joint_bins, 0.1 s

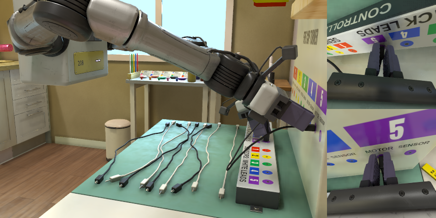R joints 103 45 -124 85 27 -33 -89, 735 -339 171, 88 -2 -47, -2 -100 0, 11. L joints 82 2 -96 58 75 -55 25, 675 -80 65, 36 -27 -89, 59 81 0, 11. Torso joints 377. Base. Camera 628 -980 323, -26 94 -22, 96 27 1

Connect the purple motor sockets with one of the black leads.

128 128 128 128 128 128 128 71 128 128 128 128 128 128 128 71 128 128 128 128
